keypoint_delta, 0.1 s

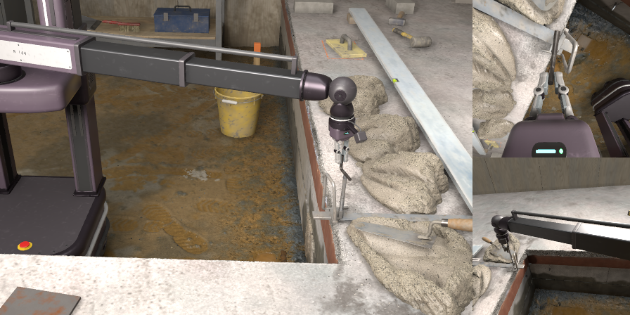R 301 752 1384, 9 100 -3, -90 7 -42, 8. Camera 937, 1 48 88, 100 -2 0

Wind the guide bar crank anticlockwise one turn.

R486501495495499497519497492
